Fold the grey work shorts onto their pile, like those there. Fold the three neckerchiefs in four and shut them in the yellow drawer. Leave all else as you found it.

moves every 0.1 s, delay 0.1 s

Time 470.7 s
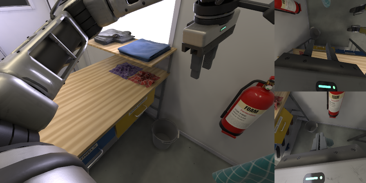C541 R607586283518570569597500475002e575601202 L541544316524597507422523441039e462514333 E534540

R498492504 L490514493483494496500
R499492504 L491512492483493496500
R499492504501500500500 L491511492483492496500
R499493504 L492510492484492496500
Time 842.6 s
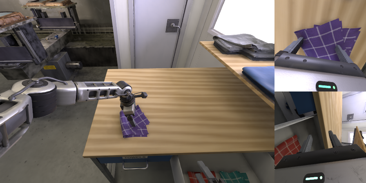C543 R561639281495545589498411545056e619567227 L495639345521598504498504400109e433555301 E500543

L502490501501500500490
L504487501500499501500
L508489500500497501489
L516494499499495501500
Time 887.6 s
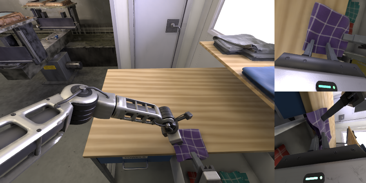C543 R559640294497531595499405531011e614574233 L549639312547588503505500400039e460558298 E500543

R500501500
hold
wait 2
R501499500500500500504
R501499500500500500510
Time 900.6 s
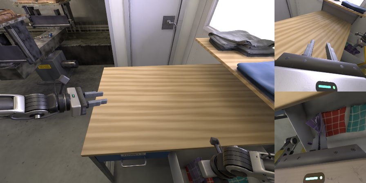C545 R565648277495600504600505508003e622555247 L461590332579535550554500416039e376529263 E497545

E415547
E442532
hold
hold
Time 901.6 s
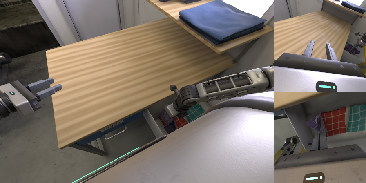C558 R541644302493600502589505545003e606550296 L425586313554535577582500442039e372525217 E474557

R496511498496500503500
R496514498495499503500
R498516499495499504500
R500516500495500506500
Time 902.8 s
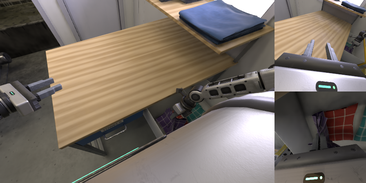C558 R548660305469593484584535542003e606552295 L425586313554535577582500442039e372525217 E474557

R510511506498500505500
R509511505498500504500
R507508504498500504500
R504505502
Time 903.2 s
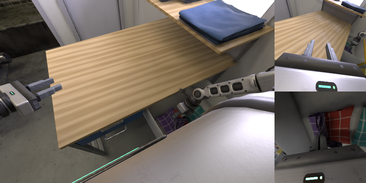C558 R553665308461590481581543540003e605555294 L425586313554535577582500442039e372525217 E474557

R502503501
hold
hold
hold
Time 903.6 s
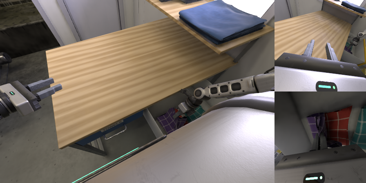C558 R554667308460589480580545540003e605556294 L425586313554535577582500442039e372525217 E474557

hold
hold
hold
hold
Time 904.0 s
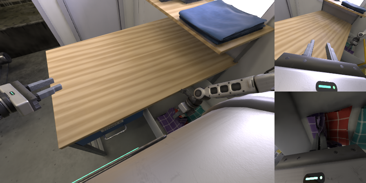C558 R554667308460589480580545540003e605556294 L425586313554535577582500442039e372525217 E474557

hold
R500500500499500501500
hold
R500500499500500500500
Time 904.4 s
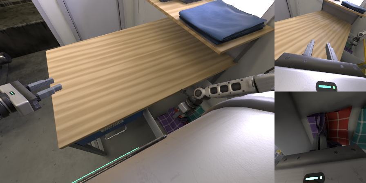C558 R554666309459589480580545540003e605556294 L425586313554535577582500442039e372525217 E474557

hold
R501500501
R503502502498502501500
R505503503496504502500
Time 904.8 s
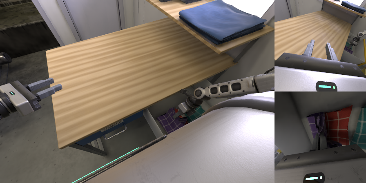C558 R554667308459589480580545540003e605556294 L425586313554535577582500442039e372525217 E474557

R508505504494506503500
R510506504493507504500
R510506505494507505500
R510506505494506504500
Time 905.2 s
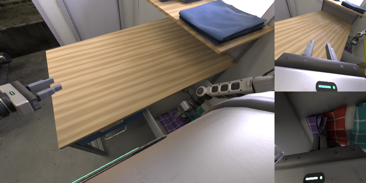C558 R558668310454586476580552530003e604559292 L425586313554535577582500442039e372525217 E474557

R510506505494505504500
R510506504495504503500
R509505503496503503500
R505504502497502502500
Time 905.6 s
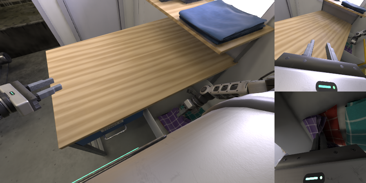C558 R562671312447580473579558519003e601565291 L425586313554535577582500442039e372525217 E474557

R502502501
hold
hold
hold
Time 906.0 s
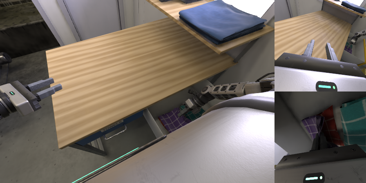C558 R563672312445579472578560516003e600567291 L425586313554535577582500442039e372525217 E474557

hold
R502502500
R503503500500500501500
R504506501500499502500
R505508502500499503500
R505508503501497503500
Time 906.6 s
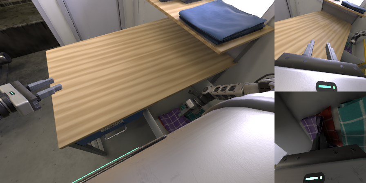C558 R565673313444578472577561516003e598569291 L425586313554535577582500442039e372525217 E474557

R505508502503494503500
R504507501504494502500
R503506501504496502500
R501503501502498501500
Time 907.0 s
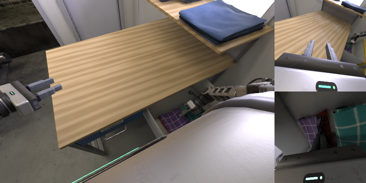C558 R567677313443577471573564524003e594574291 L425586313554535577582500442039e372525217 E474557

hold
hold
hold
hold
R499499500500500500510
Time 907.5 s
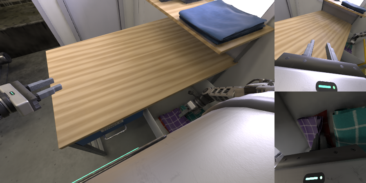C558 R567677314443577471572564526003e593575291 L425586313554535577582500442039e372525217 E474557

R498498499500500500515
R497497498
R497497499
hold
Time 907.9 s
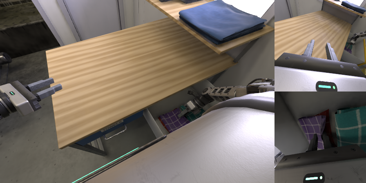C558 R566677313443577471572564526018e594574291 L425586313554535577582500442039e372525217 E474557

hold
hold
R503499501501499500500
R507498503502498499500
R511496506503498498500
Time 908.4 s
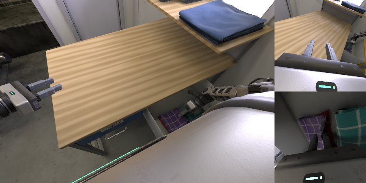C558 R566676314443577471572563527018e595573291 L425586313554535577582500442039e372525217 E474557

R513494507503498498500
R515490507504497495500e513482504
R514485507506497493500e519472504
R513480507507497492500
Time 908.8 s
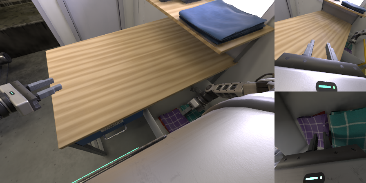C558 R572673316449582474575558534018e598569291 L425585313554535577582500442039e372525217 E474557

R511479505507498491500
R510480504508500490500
R511480502510501489500
R511479501510501488500
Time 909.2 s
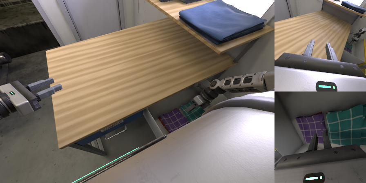C558 R577664319462591483581542541018e607554292 L425586313554535577582500442039e372525217 E474557

R510478500510501488500
R508478501510501489500
R506478501510501490500
R505480501509501491500
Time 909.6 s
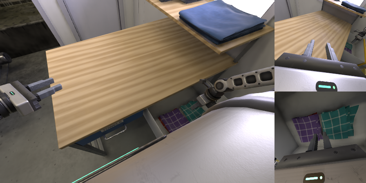C558 R581655319478598498587521544018e612539292 L425586314554535577582500442039e372525217 E474557

R504482501508501493500
R503487501506501494500
R502491500504501496500
R501495500503500498500
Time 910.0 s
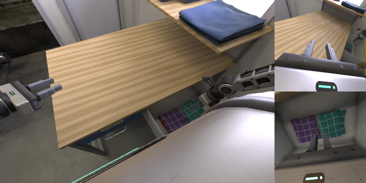C558 R582648319488599508589507545018e613530290 L425586313554535577582500442039e372525217 E474557

R501498500501500499500
hold
hold
R499504502
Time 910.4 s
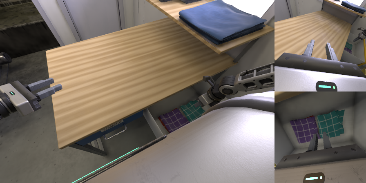C558 R583647319489599510589505545018e614529290 L425586313554535577582500442039e372525217 E474557

R499508503500500499497
R498513504500500498500
R498517506500500497500
R498521507500500497500
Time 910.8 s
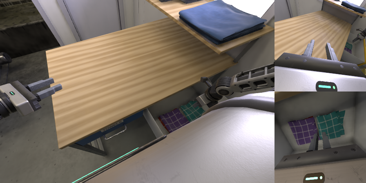C558 R582651320491599510589504545015e613532291 L425586313554535577582500442039e372525217 E474557

R497523507500500496500
R497524507500500496500
R498524506500500496497
R498524505500500496500
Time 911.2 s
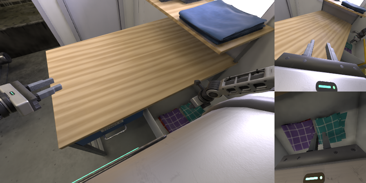C558 R581661323496599509589499545014e611543292 L425586313554535577582500442039e372525217 E474557

R498524505500500497500
R497524504501500497500
R496524502502500497500
R497522501
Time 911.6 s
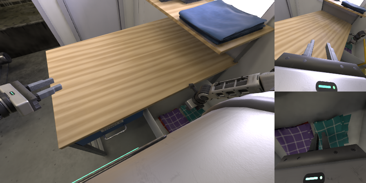C558 R580673325502599510589494545012e605556293 L425586313554535577582500442039e372525217 E474557

R499519501501500498500
R501515501
R502510501
R502505501
